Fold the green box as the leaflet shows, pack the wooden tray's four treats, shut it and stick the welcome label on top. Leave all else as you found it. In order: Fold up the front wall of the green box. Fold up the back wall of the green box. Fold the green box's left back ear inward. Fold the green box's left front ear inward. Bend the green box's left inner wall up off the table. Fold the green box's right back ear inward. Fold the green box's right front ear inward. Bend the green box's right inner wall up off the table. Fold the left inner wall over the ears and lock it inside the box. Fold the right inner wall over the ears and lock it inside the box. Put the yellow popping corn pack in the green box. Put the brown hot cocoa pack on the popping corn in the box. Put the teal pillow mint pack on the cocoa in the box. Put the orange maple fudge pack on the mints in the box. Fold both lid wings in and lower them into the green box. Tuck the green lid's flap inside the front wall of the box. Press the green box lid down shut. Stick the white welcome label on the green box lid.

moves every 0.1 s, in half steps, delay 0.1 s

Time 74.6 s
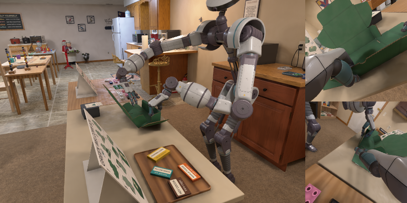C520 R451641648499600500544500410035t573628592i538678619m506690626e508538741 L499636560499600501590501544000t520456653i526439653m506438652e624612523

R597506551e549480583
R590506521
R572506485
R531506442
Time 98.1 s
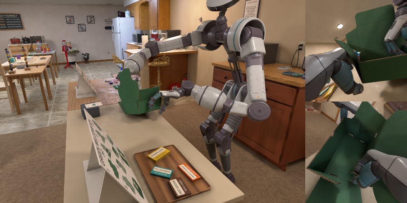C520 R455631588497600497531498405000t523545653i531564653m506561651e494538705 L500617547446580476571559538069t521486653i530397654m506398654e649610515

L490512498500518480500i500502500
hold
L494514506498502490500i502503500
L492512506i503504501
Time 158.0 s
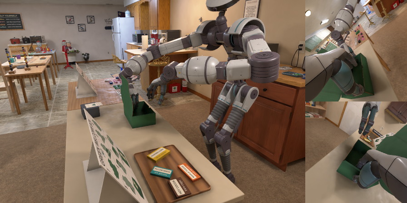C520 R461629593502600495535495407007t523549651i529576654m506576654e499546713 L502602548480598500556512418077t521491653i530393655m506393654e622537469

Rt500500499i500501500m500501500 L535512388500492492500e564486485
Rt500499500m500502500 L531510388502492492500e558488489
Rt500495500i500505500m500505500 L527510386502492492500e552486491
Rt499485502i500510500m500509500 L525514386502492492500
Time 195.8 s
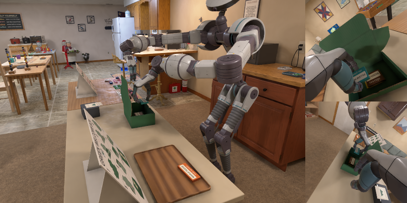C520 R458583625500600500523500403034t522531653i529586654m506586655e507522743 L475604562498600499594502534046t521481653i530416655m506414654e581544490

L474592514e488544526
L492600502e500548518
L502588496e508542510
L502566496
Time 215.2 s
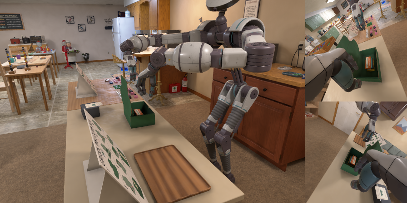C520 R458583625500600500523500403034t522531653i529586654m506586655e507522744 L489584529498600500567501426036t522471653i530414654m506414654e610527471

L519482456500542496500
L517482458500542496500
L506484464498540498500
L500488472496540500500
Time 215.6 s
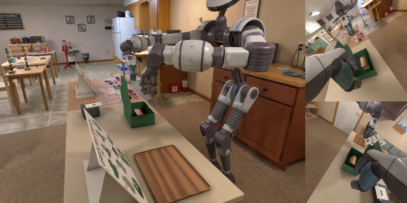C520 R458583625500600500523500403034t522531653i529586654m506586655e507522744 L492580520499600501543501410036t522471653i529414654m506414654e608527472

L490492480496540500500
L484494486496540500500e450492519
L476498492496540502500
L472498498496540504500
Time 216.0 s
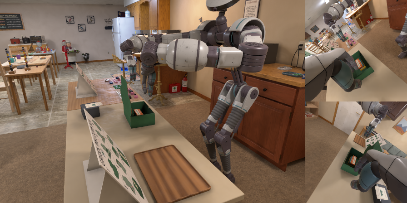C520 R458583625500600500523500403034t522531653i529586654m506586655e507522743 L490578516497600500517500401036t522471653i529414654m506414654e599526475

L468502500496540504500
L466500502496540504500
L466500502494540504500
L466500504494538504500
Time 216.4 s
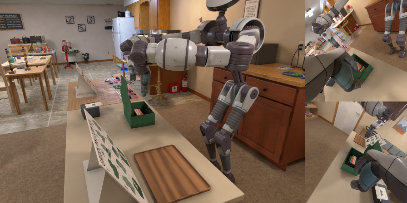C520 R458583625500600500523500403034t522531653i529586654m506586655e507522743 L483578516493600500488499401036t522471653i529414654m506414654e587526482

L466500502494538504500e435488539
L466500502496540504500e439484541
L466498502496540504500e441482541
L466502504496540504500
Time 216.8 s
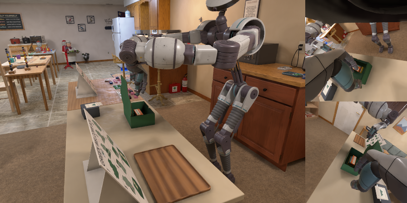C520 R458583625500600500523500403034t522531653i529586654m506586655e507522743 L476578516489599500461496408036t522471653i529414654m506414654e575524490

L464500502494540506500
L464502504494538506500
L466516518494534504500
L468530530496528504500
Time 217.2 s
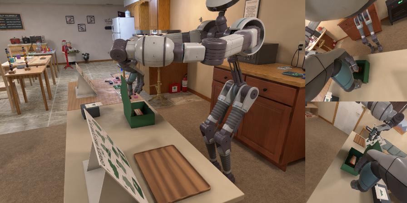C520 R458583625500600500523500403034t522531653i529586654m506586655e507522743 L469578517485599501438492422036t522471653i529414654m506414654e564523499

L478524526498516502500
hold
L500500500498500500500
L502500498
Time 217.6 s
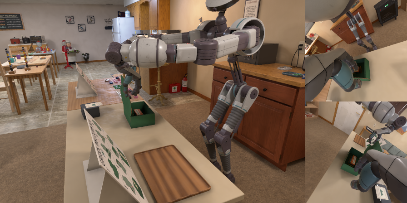C520 R458583625500600500523500403034t522531653i529586654m506586655e507522744 L465582521484599502430490429036t522471653i529414654m506414654e561524503

hold
R502494486500492500500t500498500m500501500
R505482458500478500500e477494458 L496502500
R501476442500466502500t500499500
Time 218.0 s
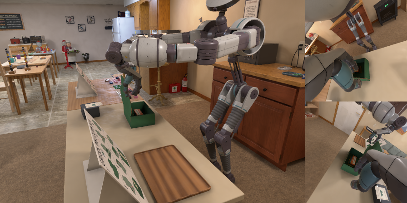C520 R458582623500600500526500403035t521530654i529586654m506586655e505522740 L465582521484599501430490429036t522471653i529414654m506414654e560524504

R491482450500462504500 L496502496
R482494466500462506500
R476498478498462506500
R474498480498462506500
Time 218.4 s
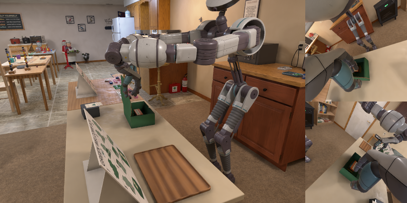C520 R456579614497600499551501414036t521530654i529586654m506587655e499523727 L465582521484599501431490429036t522471653i529414654m506414654e560523504

R474500480500462506500e477496438
R474500476502462506500
R474500476500462506500
R476502478500462506500
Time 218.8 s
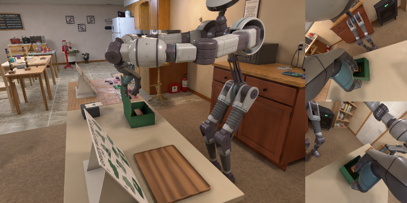C520 R450579609494600497572502430036t521530654i529586654m506587655e495523715 L465582521484599501431490429036t522471653i529414654m506414654e560523504

R476502480500462506500
R474498480500462506500
R474500478500462506500e487488432
R474500478500462508500
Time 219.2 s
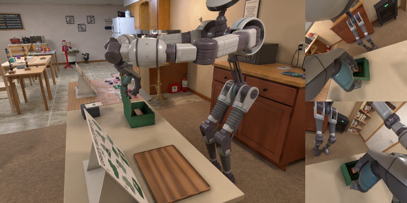C520 R445579605492599493588504452036t521530654i529586654m506587655e492522702 L465582521484599501431490429036t522471653i529414654m506414654e560523504

R474500478502462508500
R478508472502464508500
R487524458500468506500
R497528460500478504500
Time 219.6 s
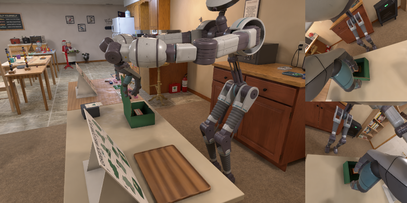C520 R440580600489599490597508477036t521530654i529586654m506587655e490522688 L465582521484599501431490429036t522471653i529414654m506414654e560523504

R500518476
hold
hold
R500500504
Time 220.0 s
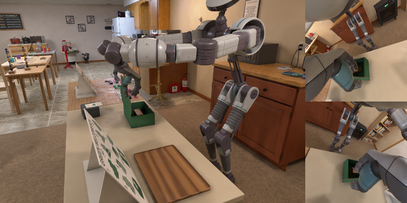C520 R440583595489599490598509483036t521530654i529586654m506587655e490523684 L465582521484599501431490429036t522471653i529414654m506414654e560523504

hold
hold
hold
R500498500 L500502500
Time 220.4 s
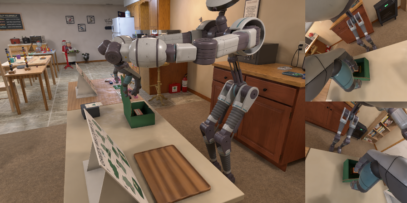C520 R440583596489599490598510483036t521530654i529586654m506587655e490523684 L465582521484599501431490429036t522471653i529414654m506414654e560523504

hold
hold
hold
R502516498 L500514500
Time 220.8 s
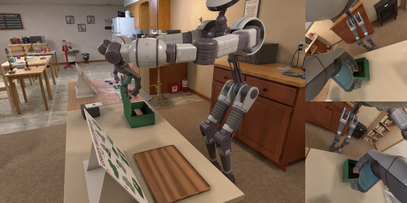C520 R440583596489599490598510483036t521530654i529586654m506587655e490523684 L465582521484599501431490429036t522471653i529414654m506414654e560523504

R502530496500498500500e500508496 L500528504500502498500
R502540496 L498540506e494516510
R500536496 L496536506e496510508
R502536496 L498534504e500510504
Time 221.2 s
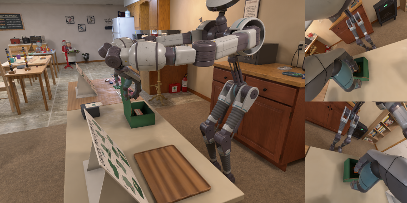C520 R440589595489599490598510484036t521530654i529586654m506587655e490525683 L464589522485599501430491429036t522471653i529414654m506414654e559526506

R504534496t500503500i500499500m500498500 L500534504m500501500
R504522496t500506500i500496500m500494500 L502522502500498502500t500496500i500504500m500505500
R502506498500502502500t500506500 L502508502
R502500500t500505500i501496500m500494500 Li500504500m500505500
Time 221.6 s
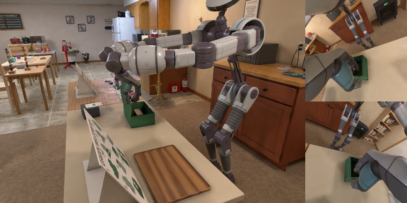C520 R441594594488599490598510484027t522535654i529583654m506582655e490527683 L464593522484599501431490429030t522468653i529417654m506418654e560528505

R504500500500502500500t500505500i501496500m500494500 L502500502500498500500t500497500i500504500m500505500
R502500502500502500500t500505500i500496500m500494500 L502500502i500504500m500505500
R502500500t500505499i500496500m500494499 L502500500500498500500t500497500i500504500m500505500
R502500500500502500500t500505499i500496500m500494499 L502500500t500497500i500504500m500505500
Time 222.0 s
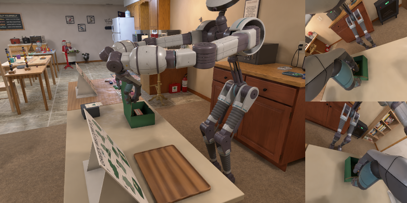C520 R441594595488599490598510482015t522540653i530578654m506575655e490527684 L465593523485599501431490428022t522465653i529422654m506424654e560529505

R504500500500502500500t500505500i500496500m500495500 L502500500500498502500t499497500i500504500m500505500
Rt500499500i500495500m500501500 L502500502t499497500i500504500m500505500
R502500500500502502500i500495500m500501500 L504500502500498500500t500497500i500504500m500505500
R502502500i500495500 L502500502500498500500t500501500i500504500m500500499
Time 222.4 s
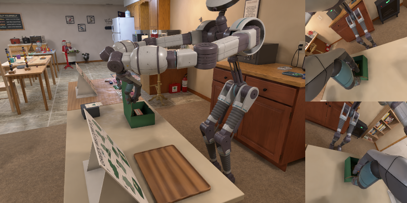C520 R442594595487599490598511481012t522540653i530572655m506573655e490527685 L465593523484599501432489427014t521462653i529427654m506429655e561529504

R504502500500504500500i500495500 L502500502500496500500i500504500m500499499
R508500500498514498500i500495500 L506500504500486500500i500504500
R512498500498526498500t500501500i500498500m500499500 L510500508502474500500i500505500
R516500502498534498500t501512497i500494497m500496498 L512500508504466500500i500505500
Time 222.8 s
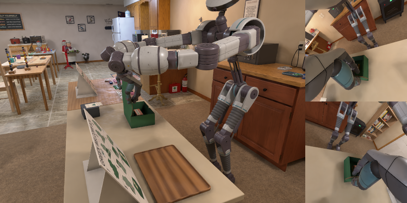C520 R443594595487599491595510472010t521539653i530567655m506573655e491528688 L466593524484599499439489421014t521464653i529432655m506428654e564530501

R518500500498536498500t502521493i499490495m500493497e503504546 L512498510504464500500t501495499i500502499m500501500
R516500498496536496500t501514496i499495498m500495498e503502544 L512500510506464500500t502483496i500508496m500505498e536506468
R514498496496534496500t501513496i500496498m501493497 L512500512506466500500t503472491i500513493m501508496
R514498494496534496500t501515495i500494497m501492496 L510500514506466500500t503471490i500514493m501510495
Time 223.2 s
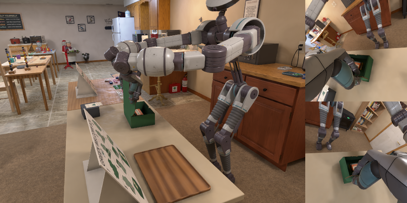C520 R446594594487599493586508449003t522544652i529562652m506573654e492529697 L469593526485599498461492408003t522457652i530440651m506428654e571531495

R516500494494534498500t501518493i500492496m501491496 L508500514506466500500t502476491m501512495
R516500494494536498500t501521492i499491496 L508500514506466502500i499511495
R514500494494534498500 L508500514506468502500t501477491i498512495
R510498496496522498500t502522492i500489495m500492497 L504500510504478502500i498513495
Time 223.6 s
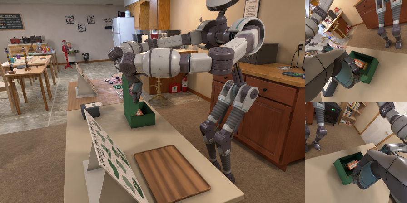C520 R449595593486599494571505430000t522545652i529562652m506570653e493531705 L471593529485599497483495402000t523456652i530440652m507431653e578534489

R504498498 Lt501476491i499514494m500510496
Ri500488495m500492497
Rt502524491i498486494m500491496
Lt502474491
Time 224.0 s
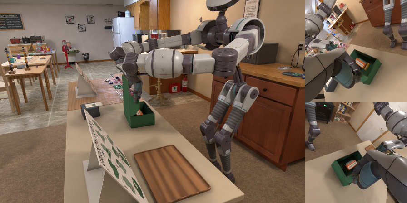C520 R449594593487599494568504427000t522546652i530562652m506570654e494531706 L471593529485599497487496401000t522457652i534442652m506432654e580534489

Rt502526490i499485493m500490496
hold
R502496500 L502500500
hold
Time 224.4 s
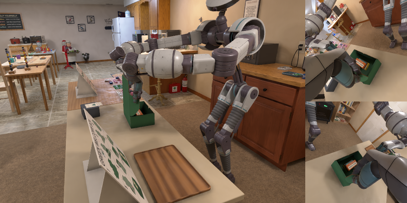C520 R450594593487599493569504427000t522546652i532561652m505569654e494531706 L471593529485599498487496401000t522456652i534442652m506432654e580534489

hold
hold
R504498498498514500500e502492516 L502500506502486500500e514498488
R508500494496528498500 L504502510504472502500
R514500494494534500500 L508502514506464504500
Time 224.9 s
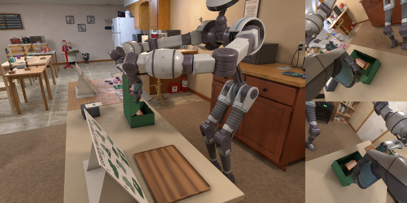C520 R450594593487599494564504424000t522546652i532561652m505569654e494530709 L471593530485599497493496400000t522456652i534442652m506432654e582534486

R516500494492534502500 L508502514506464506500t503474490i495513493
R514500494492536504500 L508502512506466506500
R512502494492536502500e511492540 L506504512506466508500e544502475
R510502494490534502500e510490536 L504504512506466508500t507475490i503513494
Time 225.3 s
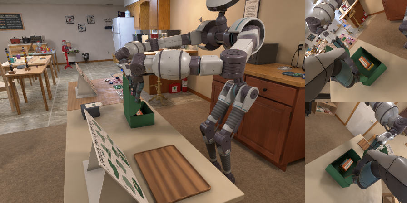C520 R453595591484598493544501410000t522546652i532561652m505569654e496530717 L472594532483598497517500401000t519456652i526441652m506432654e591536482

R512500492490534504500 L506504510504466508500
R512502494490534504500 L506506512504466508500i500514493
R512502494492534504500 L504504512504464510500
R510502494492534504500 L504504512504464510500
